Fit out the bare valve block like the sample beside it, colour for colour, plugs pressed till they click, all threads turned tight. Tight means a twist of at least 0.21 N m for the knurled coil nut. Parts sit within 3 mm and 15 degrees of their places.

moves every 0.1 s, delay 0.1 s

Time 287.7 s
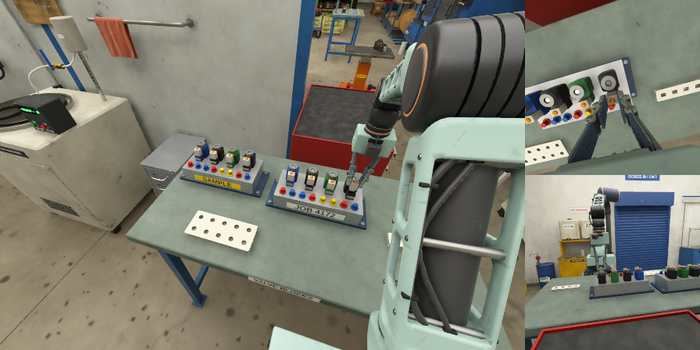C543 R575622373500600500595500469023e544517300 E517544

R500513500
R500514500
R500514500
R500508500
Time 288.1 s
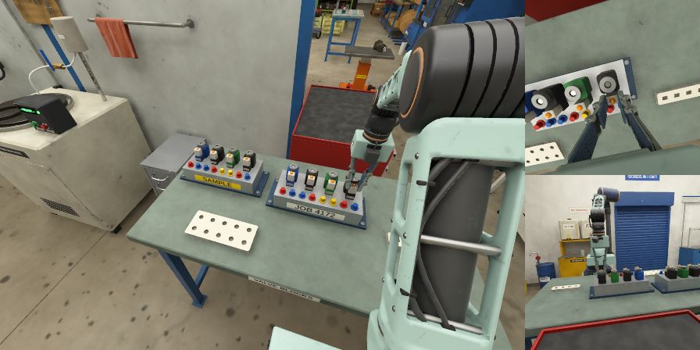C543 R575626373500600500596500471023e545518302 E517544

R500505501
R500501501
R500498501
hold
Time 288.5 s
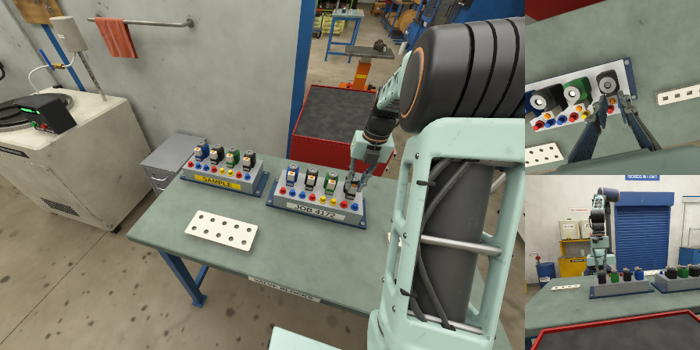C543 R575626373500600500596500471023e544518301 E517544

hold
R500497500500500500510
R500497500500500500509
R499498500
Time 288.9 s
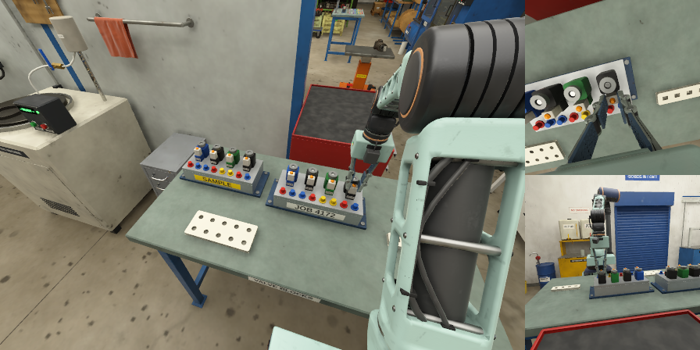C543 R575626373500600499596500471024e544518301 E517544

hold
R500500500
R500493500
R500484500
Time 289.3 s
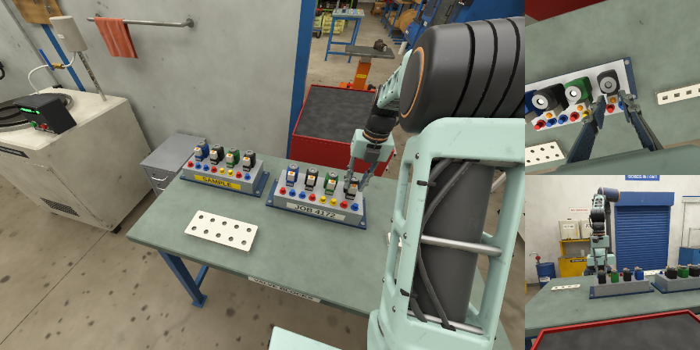C543 R575625373500600499596500471032e544518301 E517544

R500471500
R499458499500500500540
R494450496500500500540
R489449492500500500540
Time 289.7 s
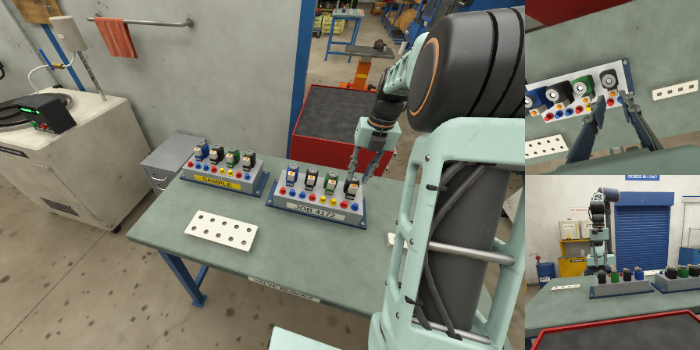C543 R575613373500600499596500471032e544515296 E517544

R481455487500500500540
R475461483500500501540
R475470482499500501540
R479477485499500500540
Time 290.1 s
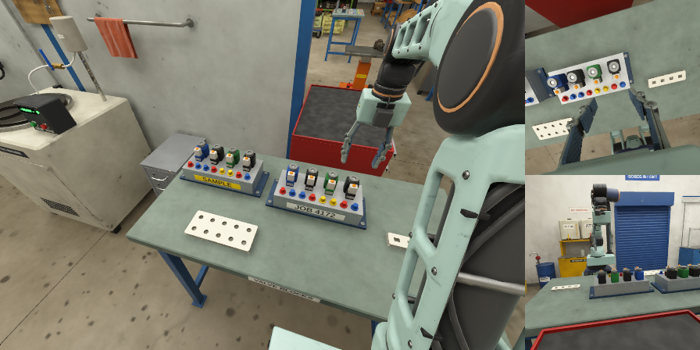C543 R567593367500600500596500471078e541509285 E517544

R485485490499500500540
R491491494499500500531
R496497497
hold
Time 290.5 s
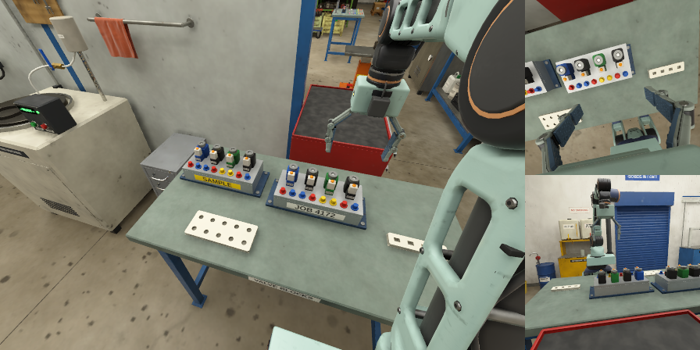C543 R560585363500600500596500471135e540506279 E517544

hold
hold
hold
hold
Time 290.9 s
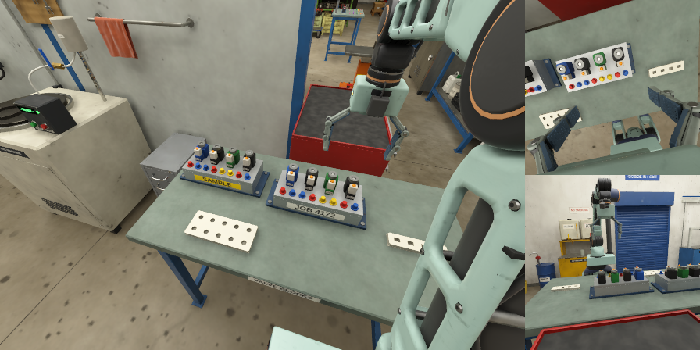C543 R560585362500600499596500471138e539506278 E517544

hold
hold
hold
hold
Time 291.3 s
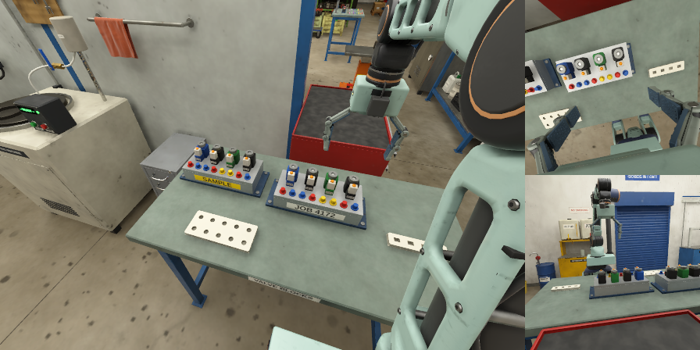C543 R560585362500600499596500471138e539506279 E517544

done
